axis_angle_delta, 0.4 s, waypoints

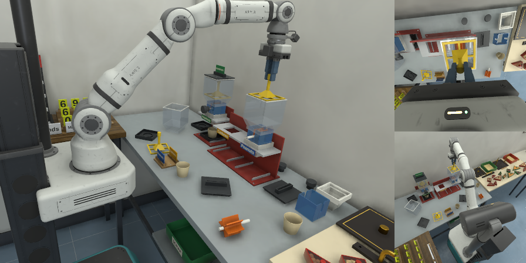R 667 -188 415, 0 0 -100, -7 -100 0, 16. Base. Camera -147 -845 585, 56 74 -38, 82 -57 7

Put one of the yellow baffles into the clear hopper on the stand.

position: 0.1 0.0 -4.4; rotation: -0.39 -0.92 0.09 0.1; gripper: 0.2
